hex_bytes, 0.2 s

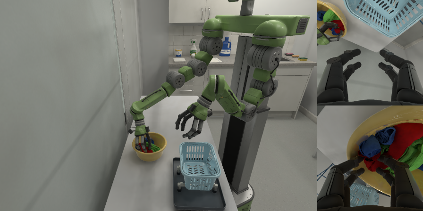R -98 747 881, 18 86 -48, 38 39 84, 28, tips 18 -22 146, 18 22 147, -18 22 147, -18 -23 146. L 106 490 695, -52 84 -14, 42 10 -90, 44, tips 18 30 147, 18 -30 146, -18 -30 146, -18 30 146. Base. Camera 821, -1 45 89, 100 2 0

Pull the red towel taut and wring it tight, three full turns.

81A821840800800800C59800800800800800800800800800800800800800800800800800800A77800800800800800800800800800800800800800800800
